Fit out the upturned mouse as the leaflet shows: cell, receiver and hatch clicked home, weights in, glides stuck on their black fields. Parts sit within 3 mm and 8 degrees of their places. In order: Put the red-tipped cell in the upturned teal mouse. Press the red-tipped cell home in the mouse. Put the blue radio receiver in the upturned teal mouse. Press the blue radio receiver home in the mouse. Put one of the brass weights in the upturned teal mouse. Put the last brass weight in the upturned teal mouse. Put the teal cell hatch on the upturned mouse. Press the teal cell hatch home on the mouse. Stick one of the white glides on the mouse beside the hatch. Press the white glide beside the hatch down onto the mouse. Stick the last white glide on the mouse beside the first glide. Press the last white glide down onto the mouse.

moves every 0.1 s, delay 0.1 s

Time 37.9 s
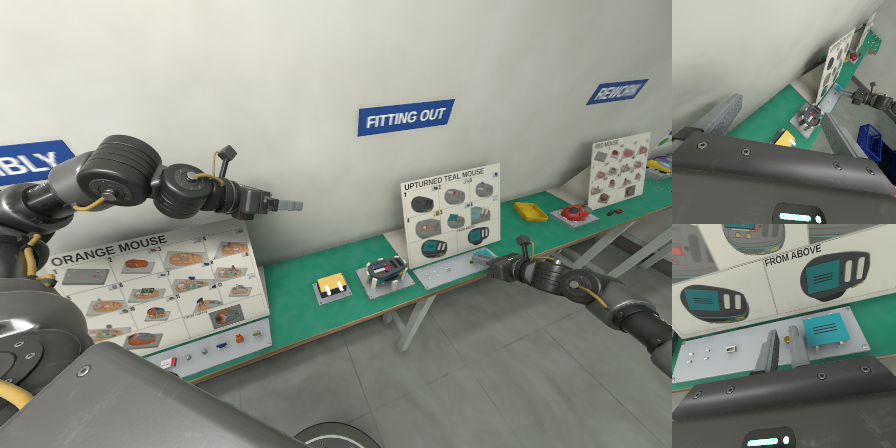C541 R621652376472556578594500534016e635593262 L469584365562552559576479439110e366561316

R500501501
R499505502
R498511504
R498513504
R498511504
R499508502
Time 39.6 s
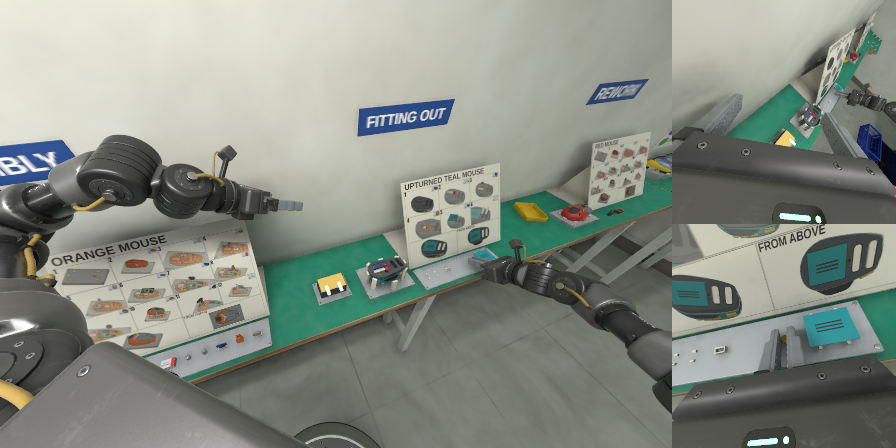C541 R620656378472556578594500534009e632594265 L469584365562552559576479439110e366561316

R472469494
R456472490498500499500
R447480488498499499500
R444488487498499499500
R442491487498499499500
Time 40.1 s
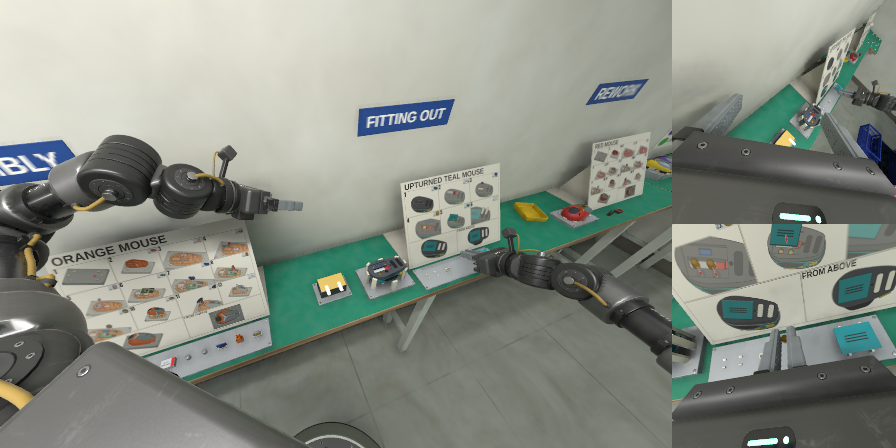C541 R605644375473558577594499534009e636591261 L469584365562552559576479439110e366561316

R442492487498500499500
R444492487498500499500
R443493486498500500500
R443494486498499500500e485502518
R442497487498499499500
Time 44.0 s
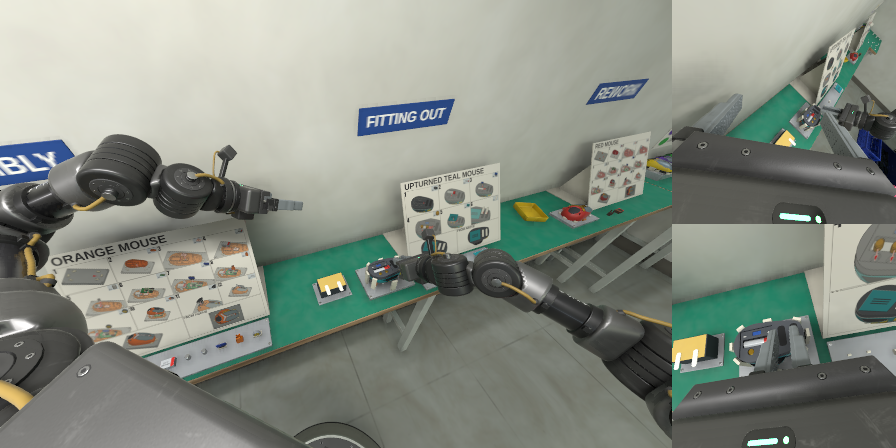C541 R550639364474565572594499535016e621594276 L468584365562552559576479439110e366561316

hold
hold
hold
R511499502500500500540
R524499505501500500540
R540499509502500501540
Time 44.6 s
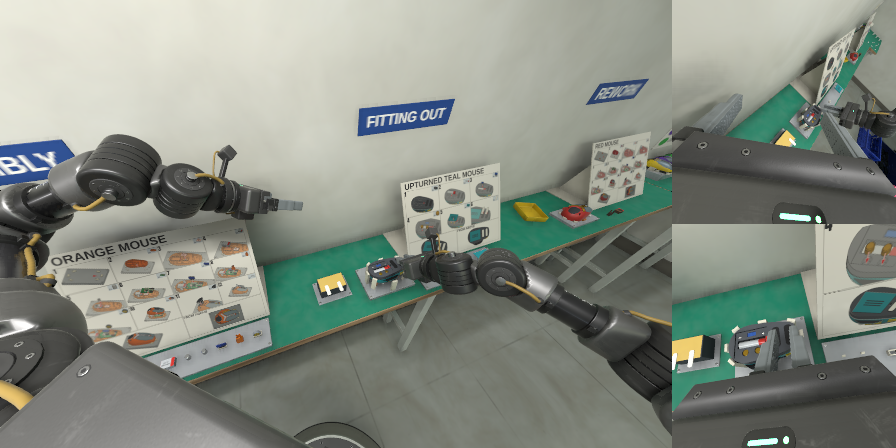C541 R554638364474565572594499535017e624593275 L469584365562552559576479439110e366561316

R549501511502500501540
R556502512502500501532
R556502512502500501500
R556504512502500501500
R554505512502500501500
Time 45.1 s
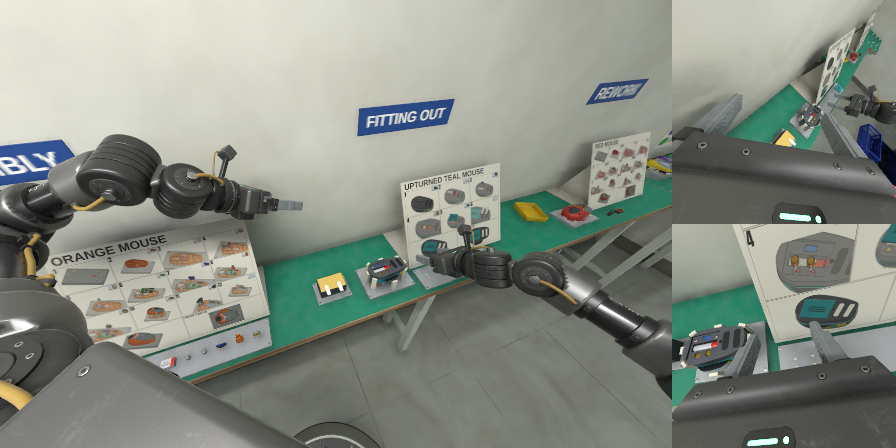C541 R579639370473562574594499535070e633591265 L468584365562552559576479439110e366561316

R555507512502501501500
R556507512502501501500
R555507512502500501500
R555507512502500501500
R555508512502501501500
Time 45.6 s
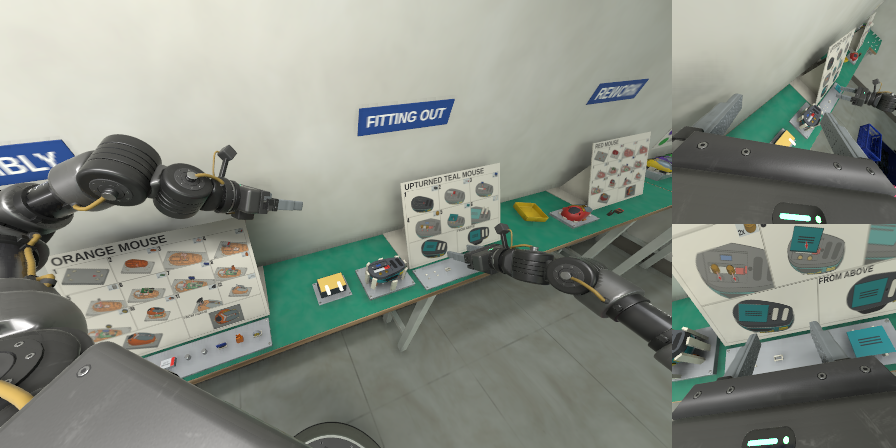C541 R607643376472559576594500535070e636589263 L468584365562552559576479439110e366561316

R554508512502501501500
R551509511
R544510510502500500500
R530512507
R516513503501501500500
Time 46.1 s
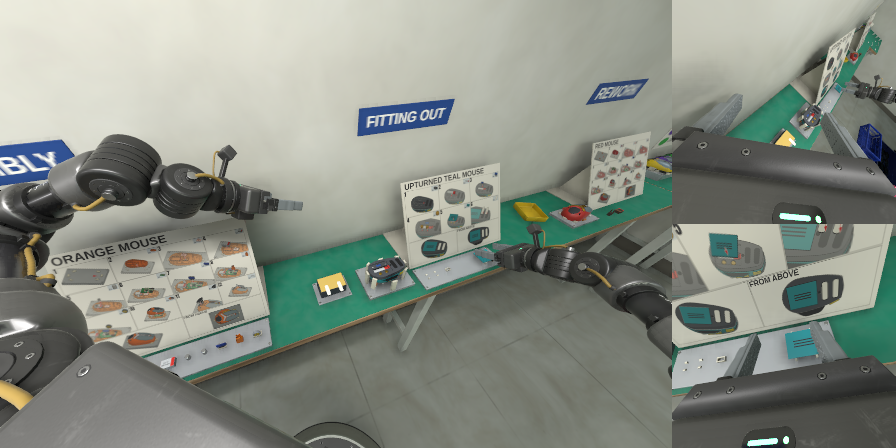C541 R632648382471556578594500535070e629588272 L468584365562552559576479439110e366561316

R506508501
hold
hold
hold
hold
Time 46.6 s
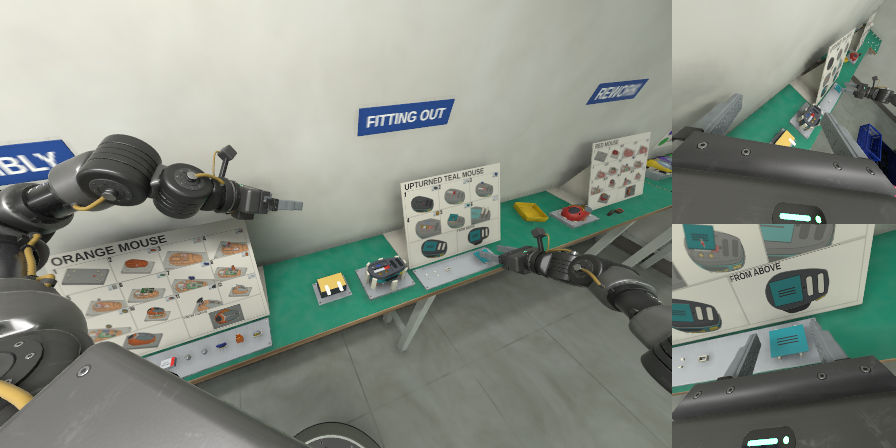C541 R634650382472556578594500534070e628589273 L469584365562552559576479439110e366561316

R500506502
R499512504
R498514505
R499512504
R499508503
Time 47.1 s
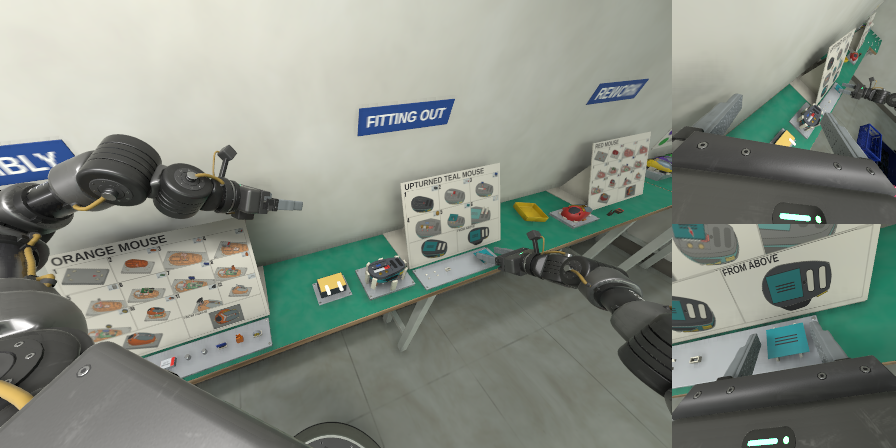C541 R634655384472556578594500534070e623590277 L468584365562552559576479439110e366561316

R499505501
hold
hold
hold
R500500500500500500460
R500500500500500500460
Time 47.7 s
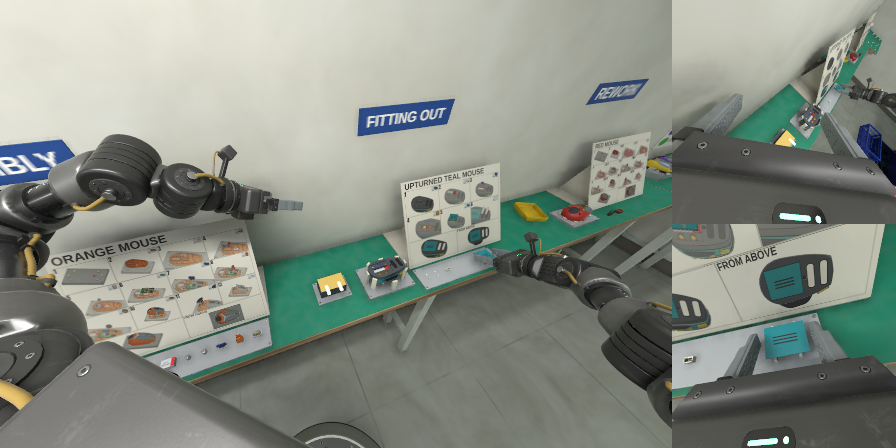C541 R634656384472556578594500534070e620591280 L469584365562552559576479439110e366561316

R500500500500500500460
R500500500500500500460
R500500500500500500490
R500500500500500500490
R500499500500500500490
R501497500
R500493500
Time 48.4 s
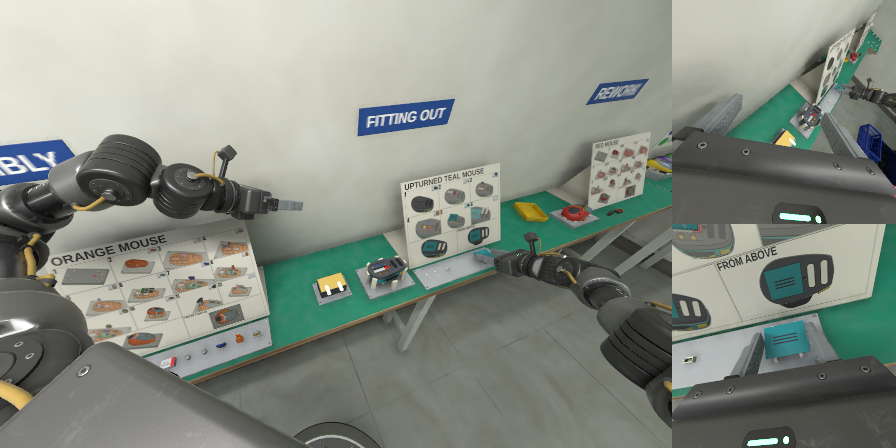C541 R634656384472556578594500534058e619591280 L469584365562552559576479439110e366561316

R498485499
R493478498499500500500
R479475494
R462477490499499499500
R451484487499499499500
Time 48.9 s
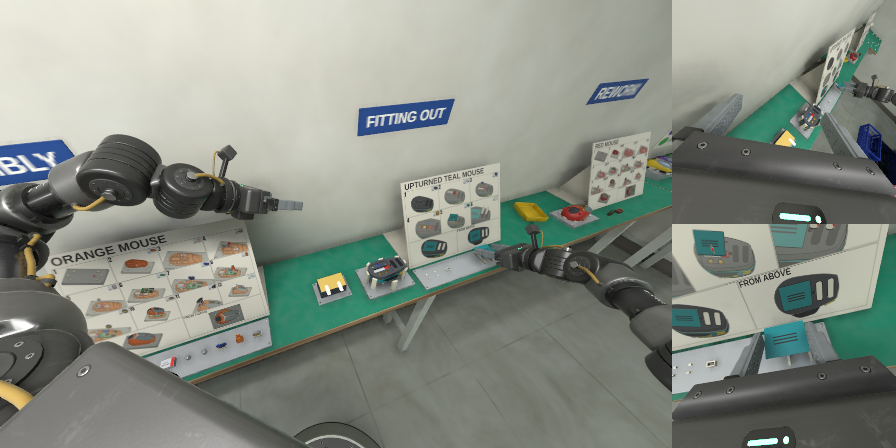C541 R628648383472557578594500533058e628588273 L469584365562552559576479439110e366561316

R447489487498499499500e509512481
R446493487e504512487
R447493487e501511492
R448493487499500500500
R448493487498500500500
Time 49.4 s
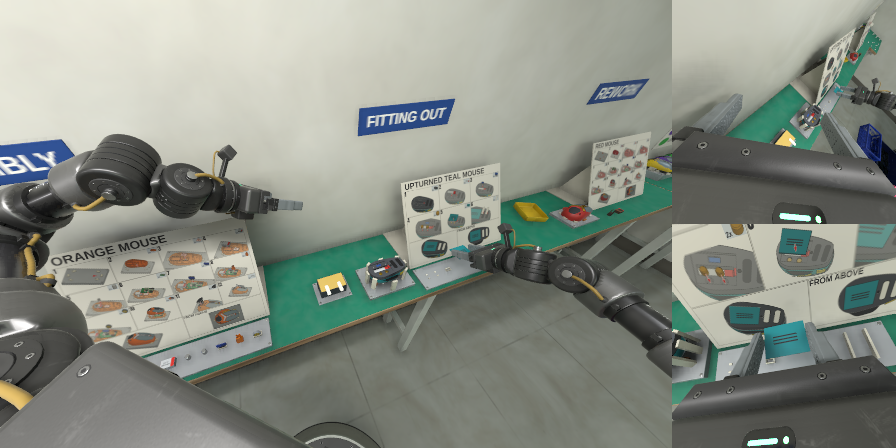C541 R602642376473559576594499534058e634592263 L469584365562552559576479439110e366561316

R447494486498499499500
R446494487
R447496488498499499500
R447497487
R447499487
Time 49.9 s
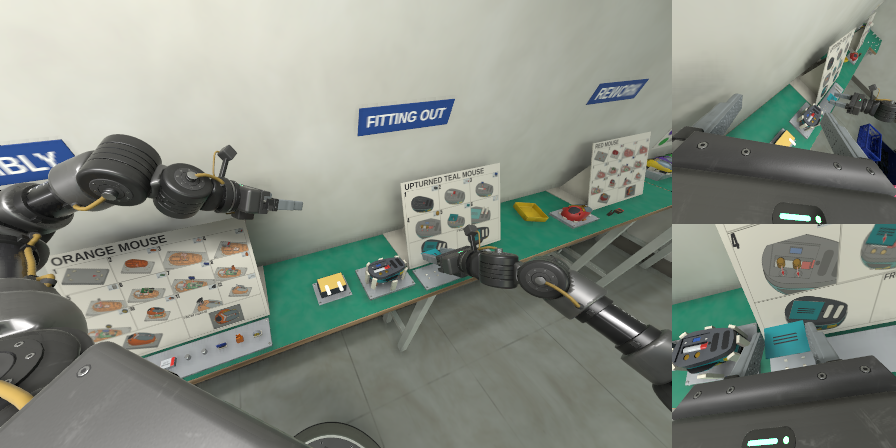C541 R573639369473562574594499535058e629596267 L469584365562552559576479439110e366561316

R447501487498500500500
R447503487
R448504487498500499500
R450505487
R456503489499499499500
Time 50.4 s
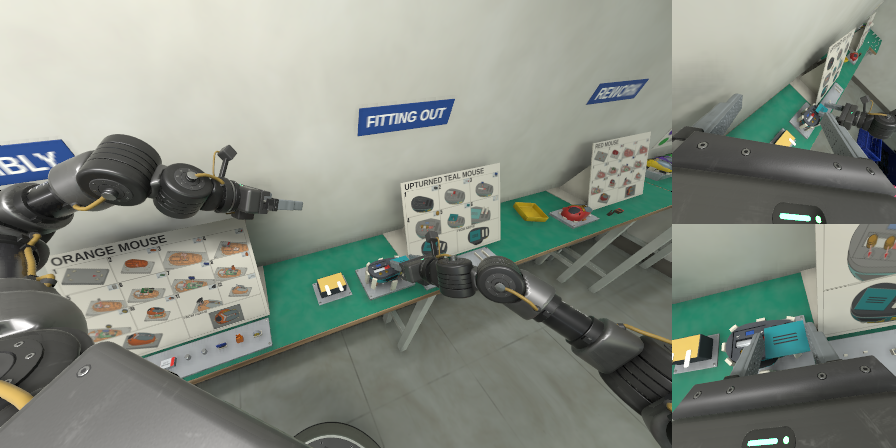C541 R546641362474564572594499535058e618601275 L469584365562552559576479439110e366561316

R468503492
R479502495
R489501497
hold
hold
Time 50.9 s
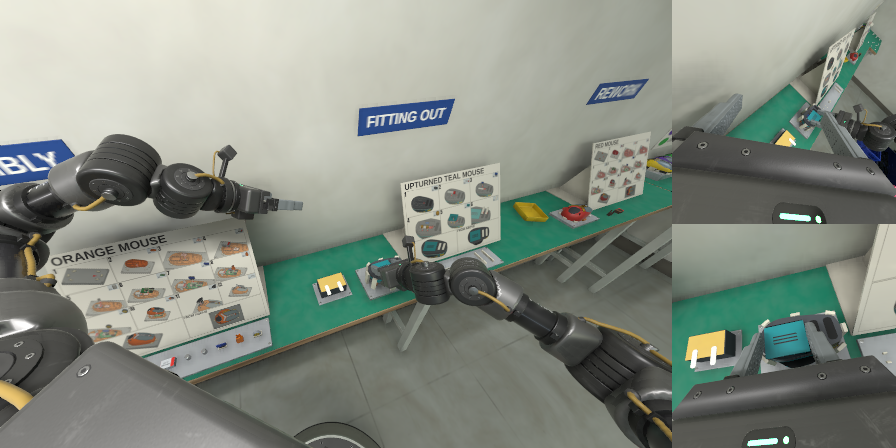C541 R536642360474564572594499535058e612603278 L469584365562552559576479439110e366561316

hold
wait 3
R499502503
R498505506499500500500
R498506506
R499505504
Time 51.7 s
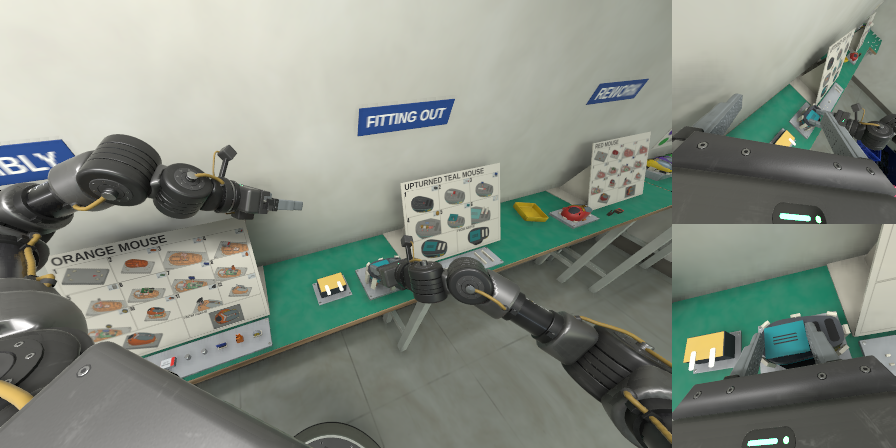C541 R536643362474565571594499535058e611604279 L468584365562552559576479439110e366561316

hold
R500502499
hold
hold
hold
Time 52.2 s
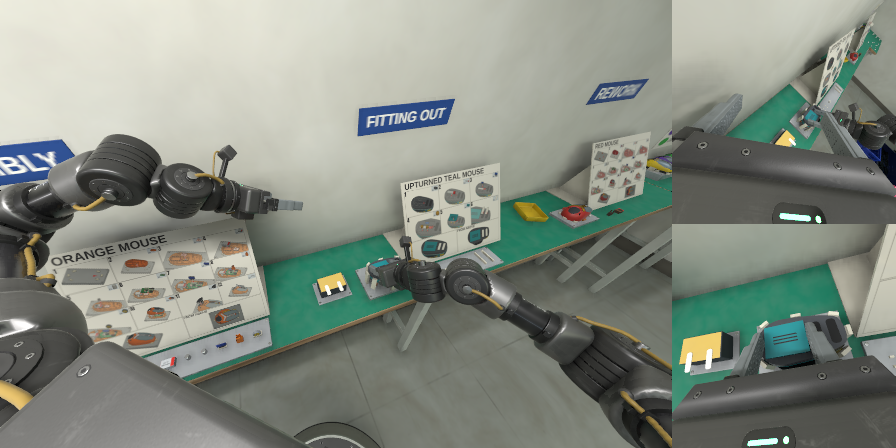C541 R536644362474565571594499535058e610604279 L469584365562552559576479439110e366561316

R500500500500501500510
R500500500500501500506
R500500500500500500500
hold
R500498500
R500495500
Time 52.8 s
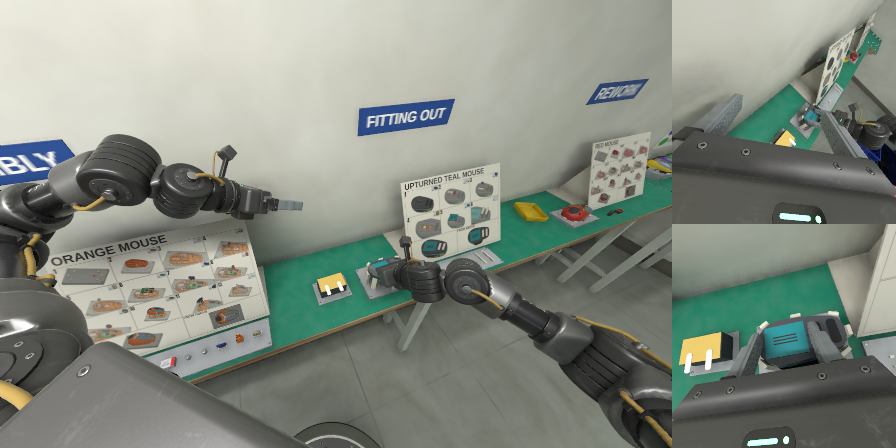C541 R536644362474565571594499535064e610604279 L469584365562552559576479439110e366561316

R495494499
R488495496
R481498494
R479501492
R483505493
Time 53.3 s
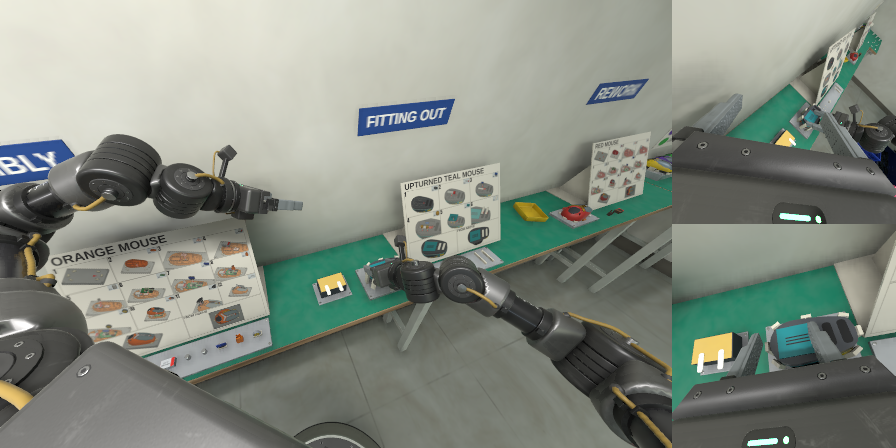C541 R530643361474565571594499535064e608604281 L469584365562552559576479439110e366561316

R492508496
R499509498
R501508499
R501510498
R501512499
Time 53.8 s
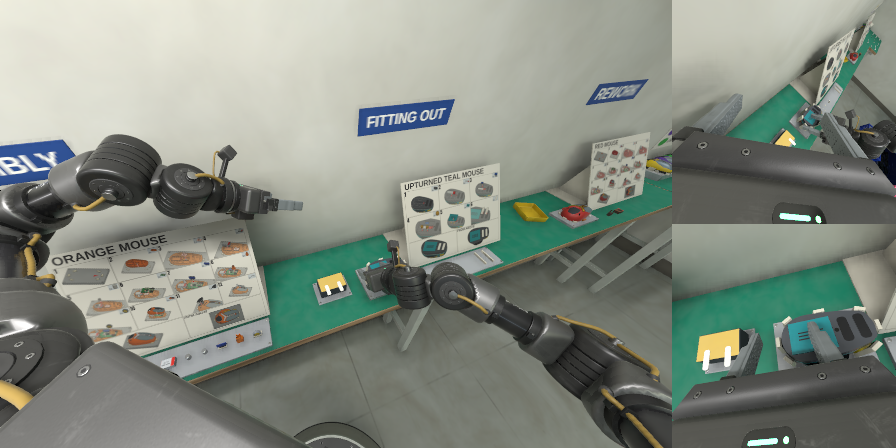C541 R527645359474564572594498535064e605606281 L469584365562552559576479439110e366561317

R502512499
hold
R502507499
R501501500
R500494502
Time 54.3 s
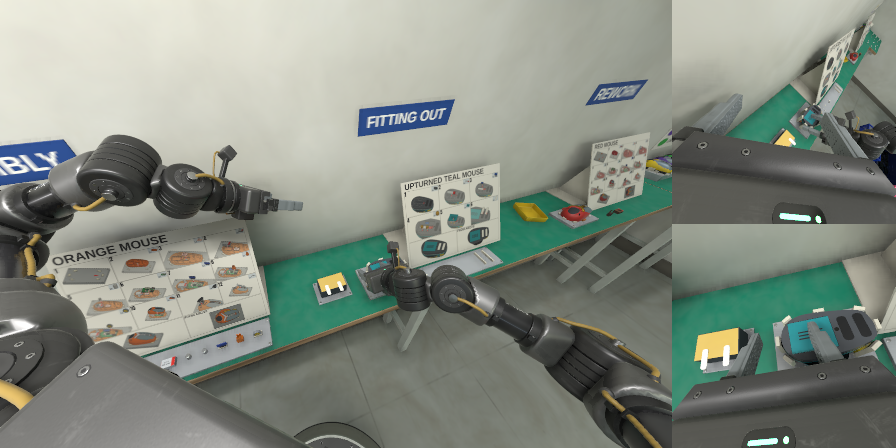C541 R527645359475564573594497535064e606607281 L469584365562552559576479439110e366561317

R500489502
R499488501
hold
R500498500
hold
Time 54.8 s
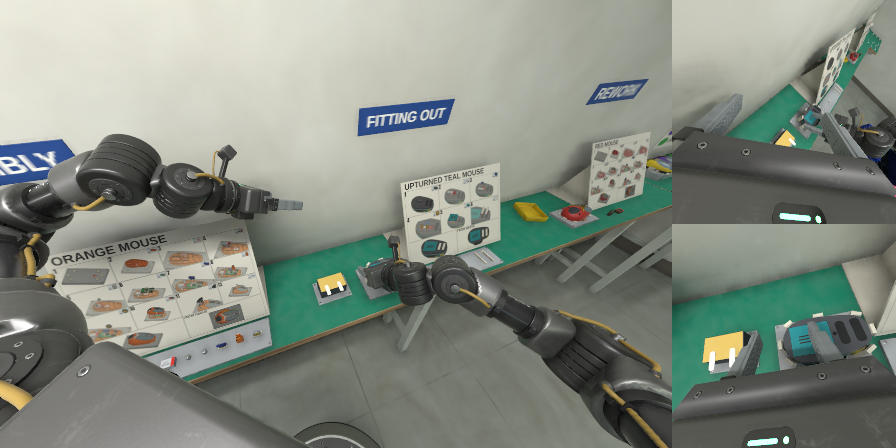C541 R527641359474565571594499535064e605604282 L469584365562552559576479439110e366561316

hold
R491495495501500500460
R481491489502500501460
R466492480503501502460
R456497475503501502466
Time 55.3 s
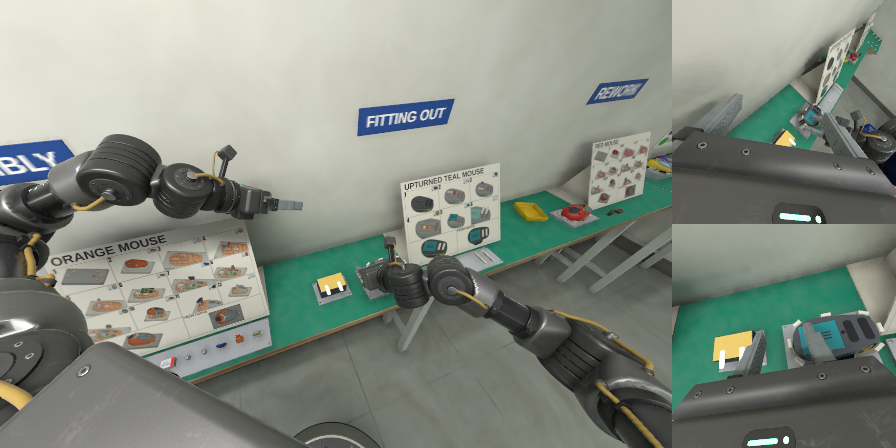C541 R522639357474564573594499535045e603605283 L469584365562552559576479439110e366561316

R454504474503501502500
R461510478503500501500
R476516485502500501500
R490515494502500501500
R500510499
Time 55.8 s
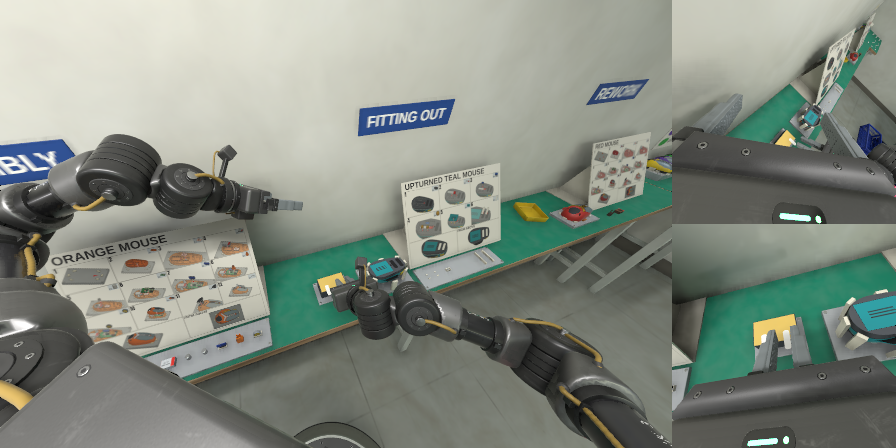C541 R504643346473560576594500534019e593610285 L469584365562552559576479439110e367561316

L501500500
R501501500
R499500500
hold
hold
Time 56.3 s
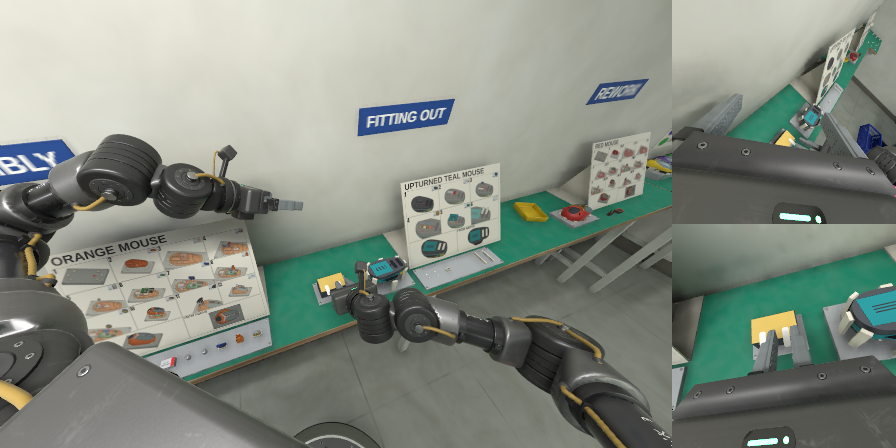C541 R504645346473559576594500534019e594608286 L469584365562552559576479439110e366561316

hold
R500506502
R498511504
R498513504
R498511503
R500509502
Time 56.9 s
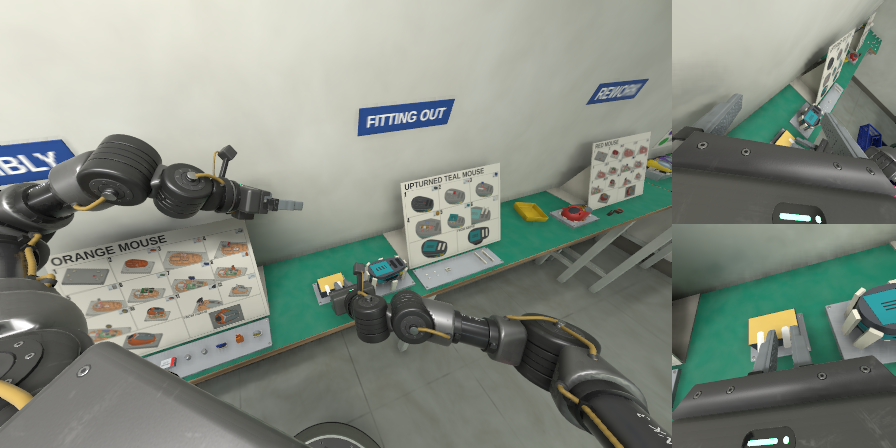C541 R503650348473559576594500534019e593607286 L469584365562552559576479439110e367561316

R500505501
R500503500
hold
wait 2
R500499500500500500481
hold
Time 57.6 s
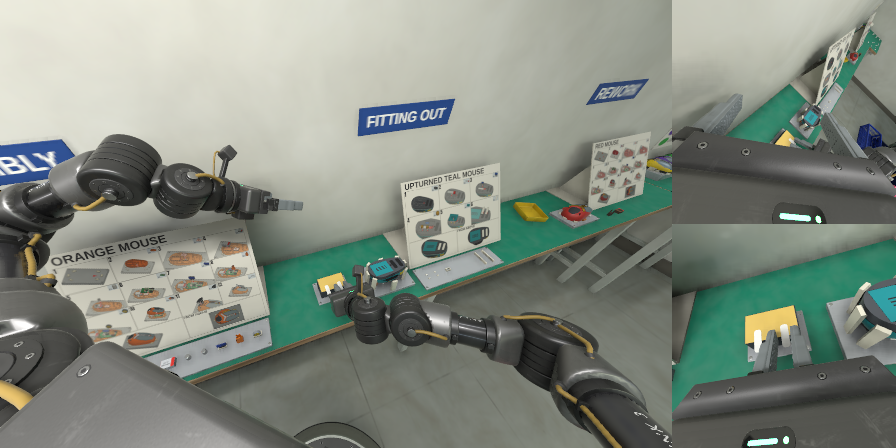C541 R503651348473559576594500534019e592607287 L469584365562552559576479439110e366561316

hold
hold
hold
hold
R500499500
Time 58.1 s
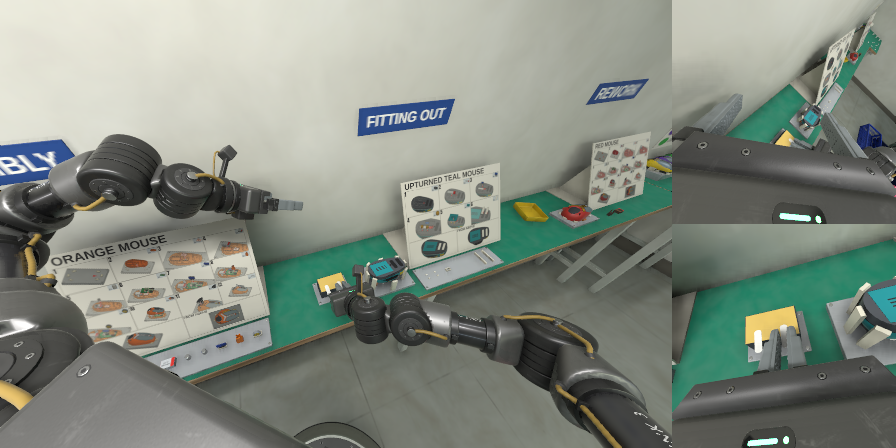C541 R503651348473559576594500534010e592607287 L469584365562552559576479439110e366561316

R501497500
R501490500
R502480500499500500500
R511474504498500499500
R529475511498500499500
R544482518497500498500
